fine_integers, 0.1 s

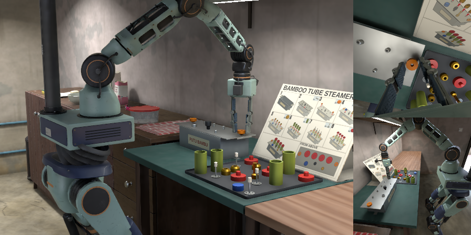R 588 -37 903, 0 0 -100, 50 -86 0, 39. Base. Camera -650 -1540 1283, 53 83 -17, 84 -54 -1
58840,-3706,90341,-30328,-8165,47,3929,0,0,0

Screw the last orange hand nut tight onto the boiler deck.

58840,-3707,90241,-27590,-15023,49,3930,-10,12,0
